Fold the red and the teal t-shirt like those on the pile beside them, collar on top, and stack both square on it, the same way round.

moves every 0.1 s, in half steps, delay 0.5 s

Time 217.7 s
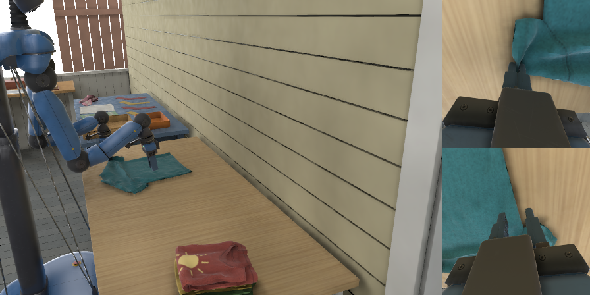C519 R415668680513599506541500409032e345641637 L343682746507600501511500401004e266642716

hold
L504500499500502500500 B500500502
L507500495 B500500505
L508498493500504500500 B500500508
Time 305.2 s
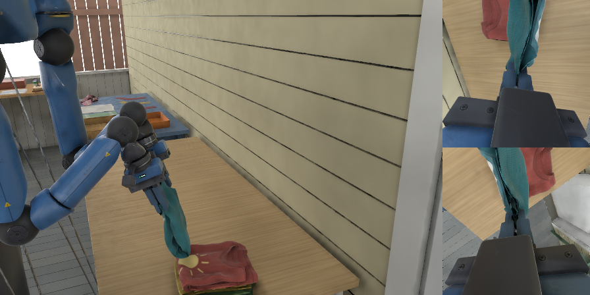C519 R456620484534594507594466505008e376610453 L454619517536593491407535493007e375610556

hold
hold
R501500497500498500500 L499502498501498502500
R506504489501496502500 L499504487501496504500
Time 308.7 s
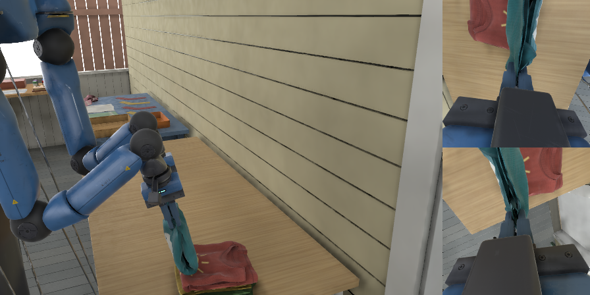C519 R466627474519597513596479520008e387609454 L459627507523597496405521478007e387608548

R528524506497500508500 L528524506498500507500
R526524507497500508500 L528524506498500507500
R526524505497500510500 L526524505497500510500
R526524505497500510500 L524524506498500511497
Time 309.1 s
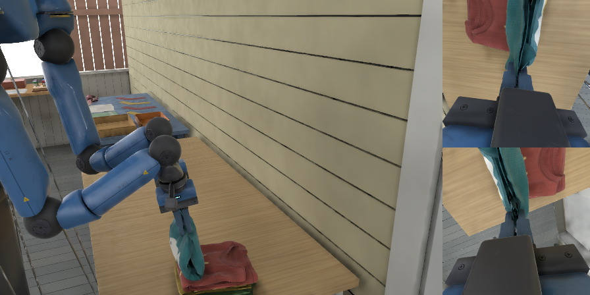C519 R472633476512599512597485521008e394608456 L465633508516599495404515478007e392607547

R526524505499500509500 L526524507499502509500
R526524507499500509500 L526526507498502507500
R528524506497500510500 L526524507497500510500
R526524505497498508497 L526524505497500510500
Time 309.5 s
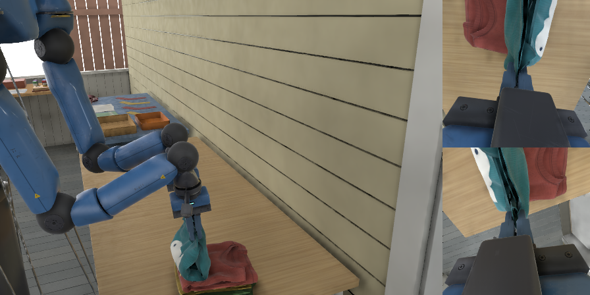C519 R478637477507599510597491521008e400606457 L471638509511599493403509478007e396606546

R524524506498498507497 L526524507498500507500
R519520505500500506497 L519520505500500504500
R513512501500500504497 L512512504500500504500
R506506500499500503497 L505504502
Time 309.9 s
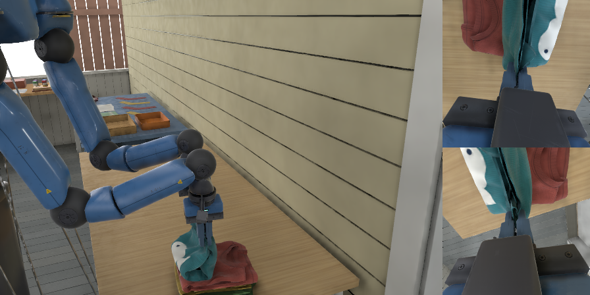C519 R484643478499600509598499521008e408603458 L476644511503600492402502478007e402603546

R500500500498502501497 L500500500
R498498501500500500497
R498498501500500500497
R499500498500500500497 L500500500
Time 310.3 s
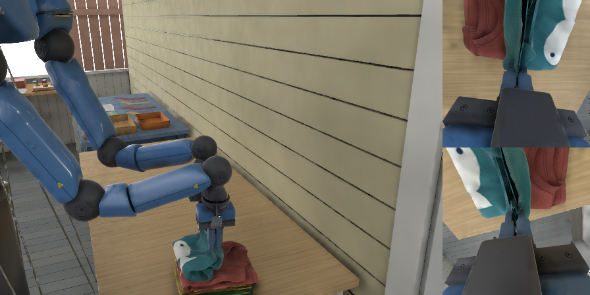C519 R489649479493599508597505522008e415600460 L482649512498600491403496478007e409600545

hold
R500500500500500500497
hold
R498498501498500501497
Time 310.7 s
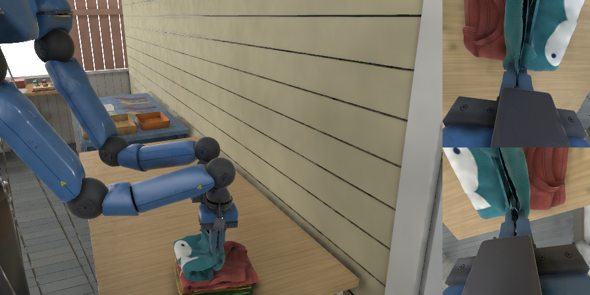C519 R490649480493599508597506522008e416599460 L483650512496599490403494478007e410600545

R500498500498500501497
R500498500501500502497
R499500498501500502497
R499500498500500500497
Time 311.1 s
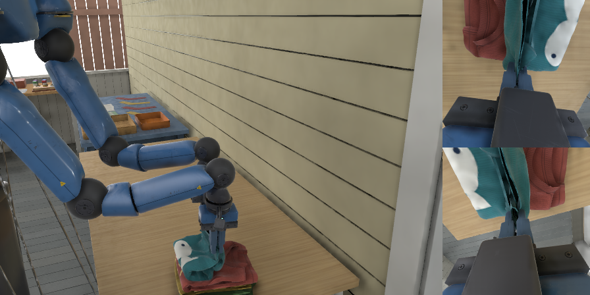C519 R490650479493599508597505522008e416599460 L483650512496599491403494478007e410600545

R500500500500500500497
hold
hold
hold
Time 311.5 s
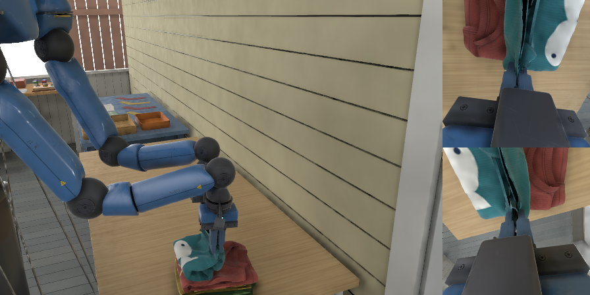C519 R490649480492599508597506522008e416599460 L483650512497599490403495478007e410600545

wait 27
R503504501499500503500 L504504500499500503500
R509508501498500505500 L510508503
R513514501498500505497 L514512503498502505500
R519518504498500507497 L517518504499502509500
R520518503499500509497 L519518504499500509500
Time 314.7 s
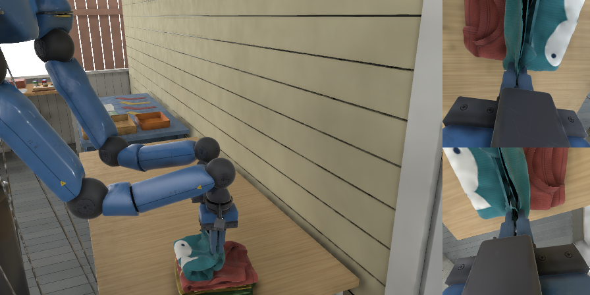C519 R490650479493599508597506522008e416599460 L483650512497599491403494478007e410600545

R520516503498500507497 L520518503498500507500
R519518504497500508497 L520518503498502507500
R519518504497498508497 L519516504497502508500
R520518503498498507497 L519516505497500508500
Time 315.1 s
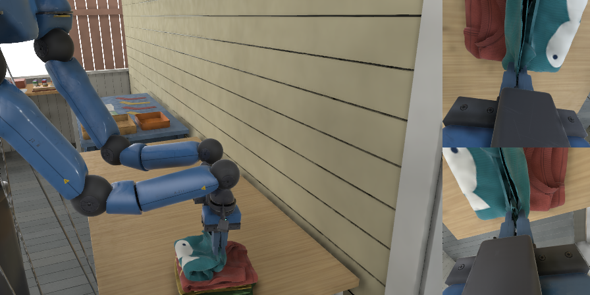C519 R492652480489599507597509522008e421596461 L485652513493599489403491479007e414597544

R519518504498500507497 L519518505499500509500
R520518503498500507497 L520518503499500509500
R520518503498500507497 L520518501498500507500
R518514502498500507497 L514514503500500504500
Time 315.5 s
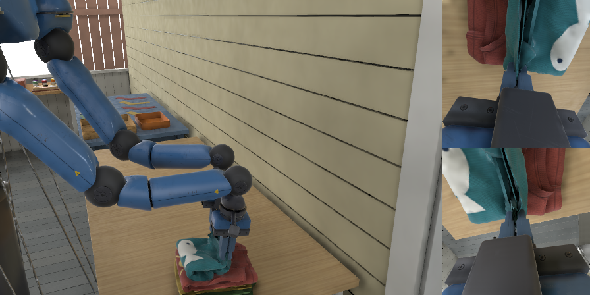C519 R497656481483598505596516522008e430590463 L490656513487598488403485480007e422592544

R509508501498500505497e565402513 L508508503499500503500
R497500499e549420509 L505504502499500503500
R493500498499500503497
R495498498501500502497e504488499
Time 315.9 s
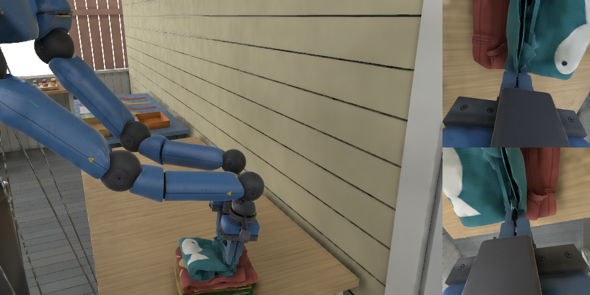C519 R501660481478597504595520522008e438582464 L494660514481597487404479480007e429586543

R495500498501500502497e506484500
R500498500500500500497e503492501
Re498500501
hold
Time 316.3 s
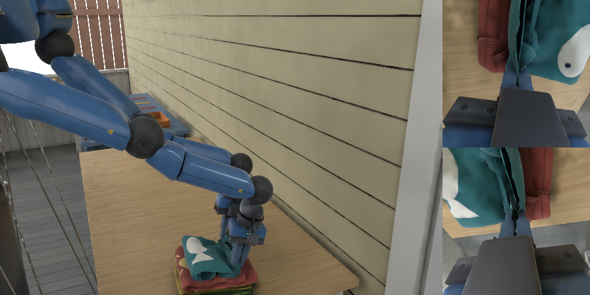C519 R503662482475597503595524522008e451563467 L496663514478597486405476480007e436579542

R497498499
hold
R497498499498500501497
R497500499
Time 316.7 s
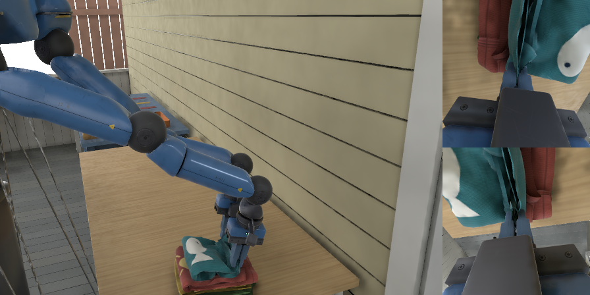C519 R503662482475597504595524522008e452561467 L496662514478597486405476480007e435580542

R500500500500500500497
R499498498501500502497
hold
R497500499
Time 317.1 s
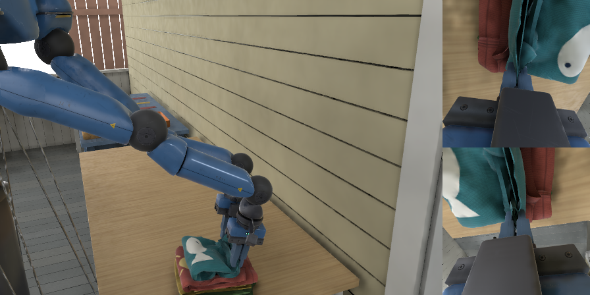C519 R503662482475597503595524522008e453560467 L496662514478597486405476480007e435580542

hold
hold
R498498501500500500497
hold
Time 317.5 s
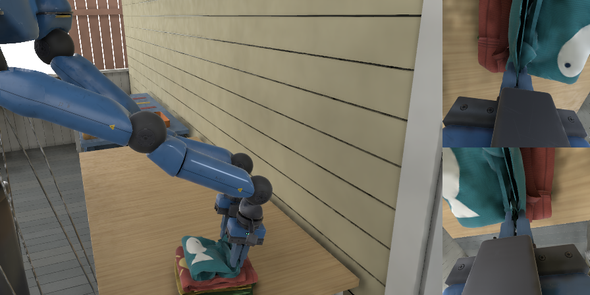C519 R503662481474597503594524522008e452563466 L496663514478597486405476480007e435580542

R500498500498500501497
R500498500498500501497
hold
hold
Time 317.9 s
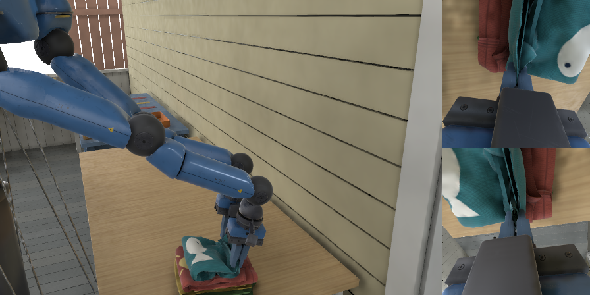C519 R503662481474597504594524522008e452562467 L496662514478597486405476480007e435580542

hold
hold
hold
hold
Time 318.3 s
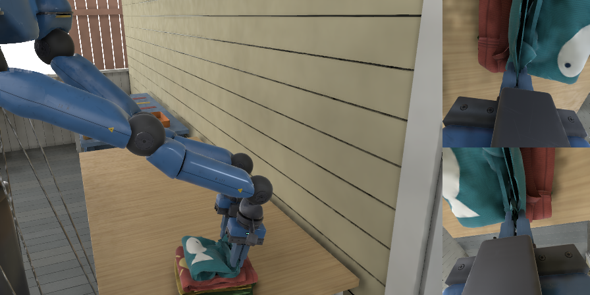C519 R503662482474597503594525522008e451563467 L496663514478597486405476480007e435580542

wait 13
R499500498500498500540 L497500499500500500540
R500502500500498500540 L496498500500502500540
R500500500499500498540e480534497 L494498500501502497540
R496496500499500498540e458564493 L494496500501500497540
R491494499500500500534e460558492 L493496498500500500536
R493494498500500500500e476534494 L495494498500500500500
R497494499e486516497 L497492499
